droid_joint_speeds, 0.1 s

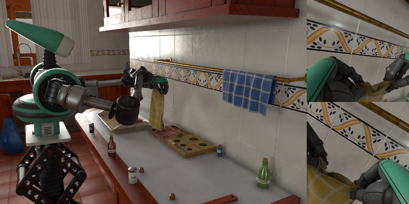R joints 73 38 -60 106 36 -63 56, 597 -43 303, 39 24 -89, 89 15 43, 0, tips 17 46 125, 22 57 127, 7 52 126, -13 47 122, -28 49 109. L joints 66 50 -63 92 128 -20 -3, 597 58 304, 8 -89 -44, -89 13 -44, 0, tips 19 -51 120, 23 -62 127, 4 -49 122, -13 -50 122, -27 -51 109. Torso joints 333. Base. Camera -90 -1316 591, 43 87 -23, 89 -45 -1

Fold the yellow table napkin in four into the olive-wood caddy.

[-0.02, 0.02, -0.01, -0.05, -0.02, 0.07, -0.06, 1.00, 0.000, 0.000, 0.000, 0.000, 0.000, 0.000, 0.000, 0.000, 0.000, 0.000, 0.000, 0.000, 0.000, 0.000, 0.000, 0.00, -0.10, -0.01, -0.10, -0.02, 0.00, -0.02, 1.00, 0.000, 0.000, 0.000, 0.000, 0.000, 0.000, 0.000, 0.000, 0.000, 0.000, 0.000, 0.000, 0.000, 0.000, 0.000, 0.000, 0.000, 0.000, 0.00]
